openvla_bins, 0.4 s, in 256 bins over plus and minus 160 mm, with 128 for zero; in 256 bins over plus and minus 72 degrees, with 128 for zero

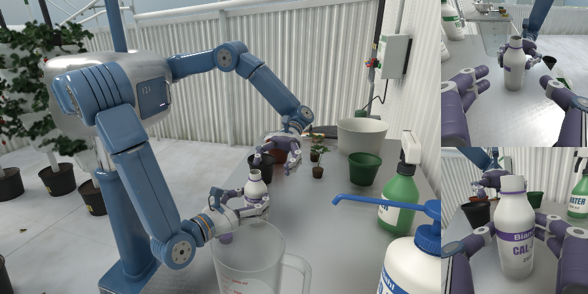R 83 123 644, 75 -32 58, 65 25 -72, 48, tips 0 -32 145, 12 33 146, -12 33 146. L 142 48 708, -51 60 -62, -83 -15 54, 73, tips 0 46 145, 12 -44 146, -12 -44 146. Camera 451, -8 -92 -39

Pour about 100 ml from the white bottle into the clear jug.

121 111 112 128 128 128 67 128 127 129 128 129 128 128 129 128 128 128 128 128 128 128 148 128 128 128 128 128 128 128 128 128
